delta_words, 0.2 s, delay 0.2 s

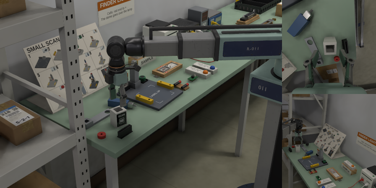R -101 816 1417, -1 100 0, 58 1 -81, 62. Base. Camera 926, -1 49 87, 100 1 0

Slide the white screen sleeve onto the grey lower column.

R left 1 down 6 near 4 tipaway 0
